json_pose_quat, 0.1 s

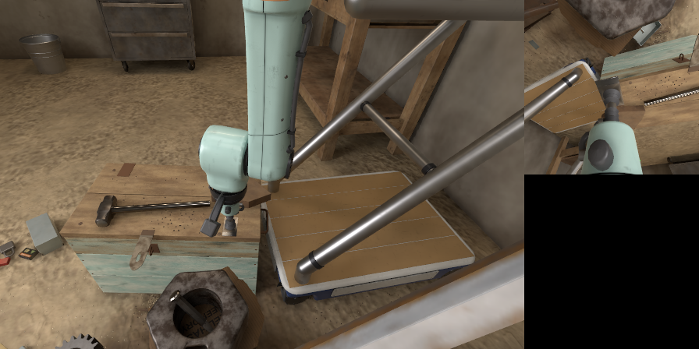R 530 249 504, 0 0 -100, 98 -20 0, 0. Camera 557 619 975, -18 -73 -66, -98 19 5
{"arm": {"position": [0.530, 0.249, 0.504], "rotation": [0.001, 0.776, 0.631, -0.001], "gripper": 0.000}}

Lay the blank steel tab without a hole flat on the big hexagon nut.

{"arm": {"position": [0.536, 0.283, 0.501], "rotation": [0.000, 0.722, 0.692, 0.001]}}
